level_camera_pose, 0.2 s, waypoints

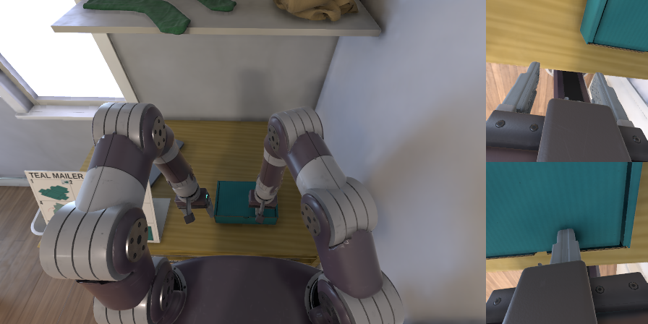R 59 809 362, -10 99 1, 99 10 -3, 0. L -150 741 323, 11 99 -7, 99 -11 -2, 70. Base. Head 2 54. Camera 893, 0 80 59, 100 0 0
R515702341490599501599510497000 L462685331511599493599489498070 B500500500 E500500

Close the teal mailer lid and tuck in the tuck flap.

R515705340490599500599510497000 L459684331510599489599490498070
